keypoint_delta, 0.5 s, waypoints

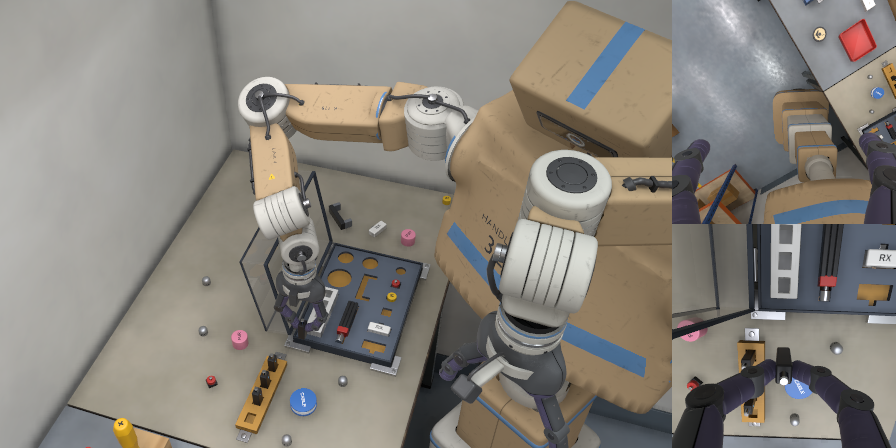R -77 1146 861, -1 100 0, 95 1 -31, 8, tips 0 -13 145, 0 12 146. L 165 694 401, -2 100 -1, -66 0 75, 126, tips 0 75 146, 0 -74 147. Base. Camera 1275, -1 71 70, 100 1 0

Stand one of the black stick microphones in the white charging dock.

R551503636509500499495499504t500518491i500472485 L500500501500500499500500499 B500500500
